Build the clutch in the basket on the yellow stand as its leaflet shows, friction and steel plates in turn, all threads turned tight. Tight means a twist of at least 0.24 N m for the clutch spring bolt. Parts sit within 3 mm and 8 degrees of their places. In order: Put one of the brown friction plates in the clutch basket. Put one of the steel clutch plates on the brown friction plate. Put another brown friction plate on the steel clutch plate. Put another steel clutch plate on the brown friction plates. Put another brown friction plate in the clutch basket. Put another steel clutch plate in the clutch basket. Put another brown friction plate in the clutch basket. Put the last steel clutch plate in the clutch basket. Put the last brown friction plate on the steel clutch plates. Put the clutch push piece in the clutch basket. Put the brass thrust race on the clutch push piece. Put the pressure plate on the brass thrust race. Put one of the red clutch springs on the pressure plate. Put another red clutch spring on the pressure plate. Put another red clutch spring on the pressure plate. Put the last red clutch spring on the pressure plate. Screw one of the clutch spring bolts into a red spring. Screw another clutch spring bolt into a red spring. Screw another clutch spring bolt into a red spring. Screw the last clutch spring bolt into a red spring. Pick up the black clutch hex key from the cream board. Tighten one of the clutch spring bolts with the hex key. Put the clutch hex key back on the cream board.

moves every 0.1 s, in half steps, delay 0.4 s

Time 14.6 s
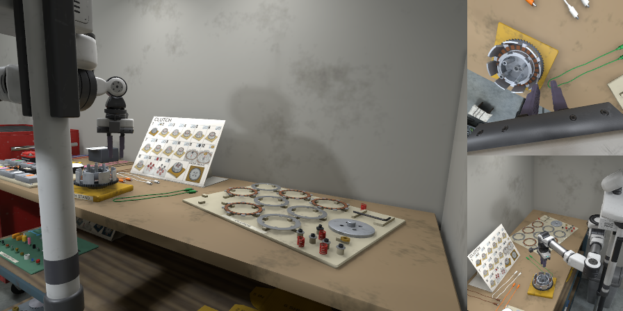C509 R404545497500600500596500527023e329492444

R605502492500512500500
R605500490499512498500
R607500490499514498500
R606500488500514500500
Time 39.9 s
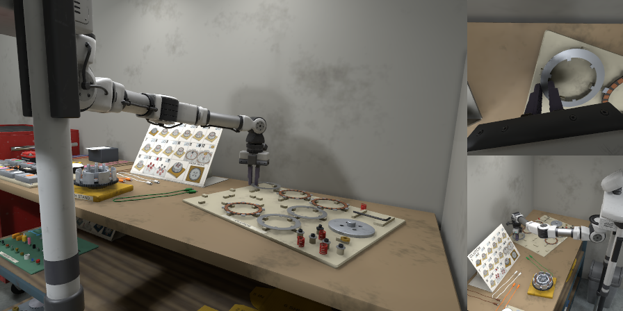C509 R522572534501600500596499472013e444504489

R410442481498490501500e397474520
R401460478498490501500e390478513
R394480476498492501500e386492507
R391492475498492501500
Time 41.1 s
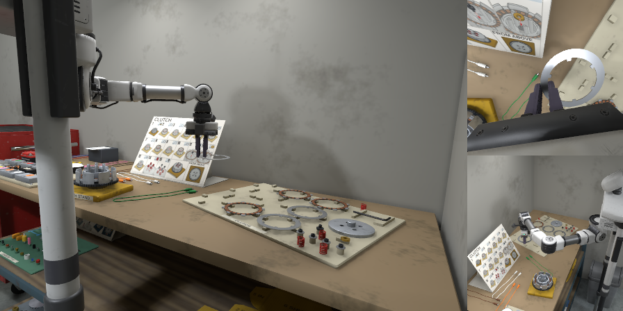C509 R468546522501600501599499489013e386491492

R391500475498490501500e412510438
R391500475500492500500
R392500477500492500500
R391502475498492501500
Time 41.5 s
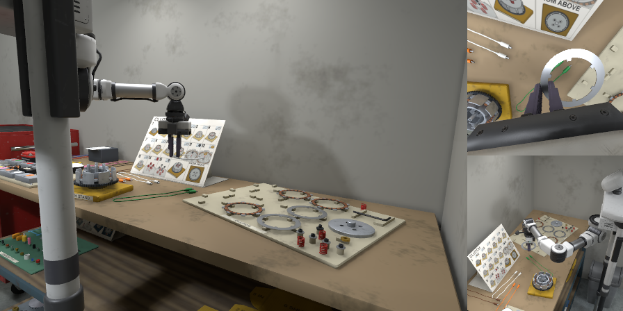C509 R447546517501600500600499495013e364491483

R391500475498492501500
R392500477500492500500
R392500477500490500500
R391500475498490501500e452506407
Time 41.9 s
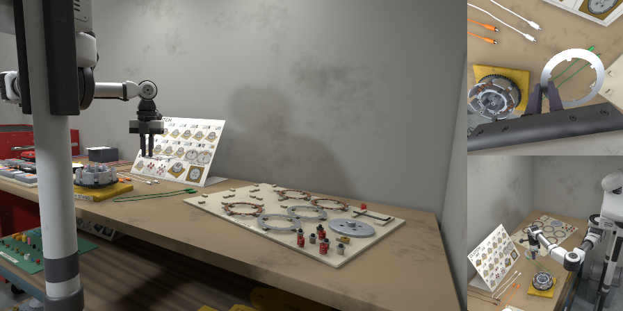C509 R420546511501600500600499502013e345492467

R390500477498492501500e460510410
R392500477501492502500
R401504478501492502500
R417512481500494500500
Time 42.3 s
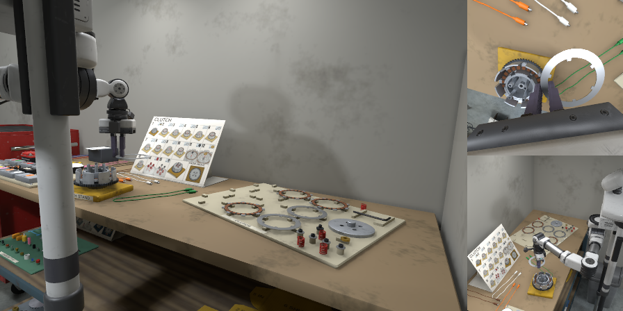C509 R397546505501600500600499509013e331492447

R447520489500496500500
R479522495
R496514499
hold
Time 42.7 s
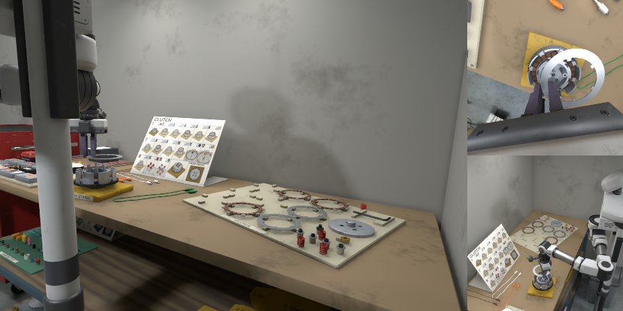C509 R374547500500600500599500515013e323494428

hold
R502500499
hold
hold
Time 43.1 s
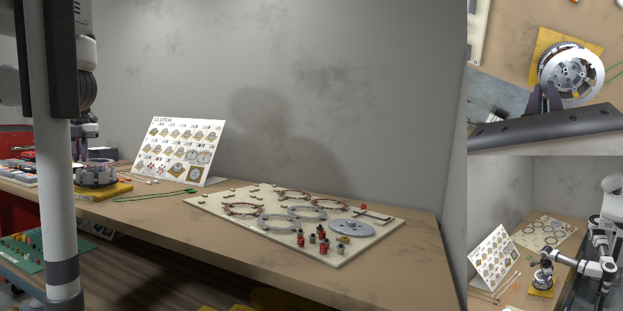C509 R369550499500600500599500516013e322496422

hold
R500510500
R500520500
R500522500
R500518500502500499500
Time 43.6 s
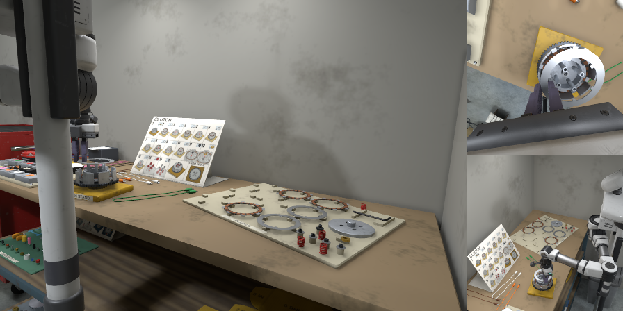C509 R370550499500600500599500516013e322496422

R500516500
R500514500500500500510
R500508500500500500508
hold
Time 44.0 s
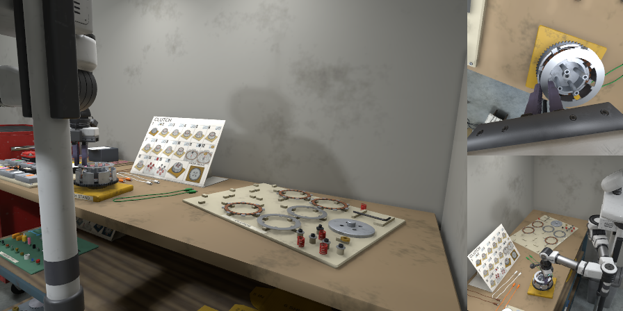C509 R370554499500600500599500516013e322497422

R500500500
hold
hold
hold
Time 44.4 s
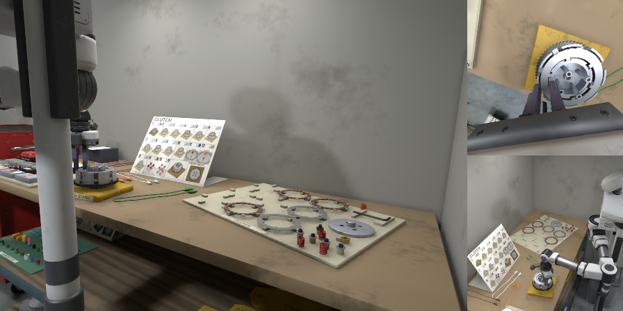C509 R370556499500600501599500516023e322499422

hold
R500488500
R500476500
R500462500
R509454501
R542460504
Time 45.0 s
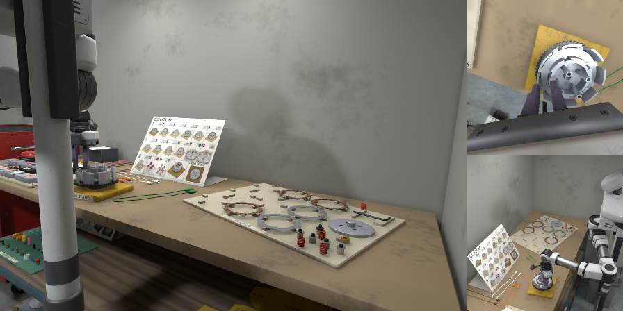C509 R370556499500600501599500516021e322499422

R581474507500504500507
R605488508e520498576
R610496506498504501500
R611500501497504499500
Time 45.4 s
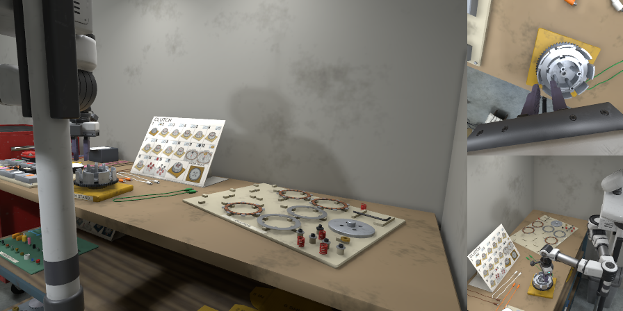C509 R371548499500600501599500516021e322495422

R611500497499504498500
R612500492500504500500
R610500488500504500500
R609500485500504500500
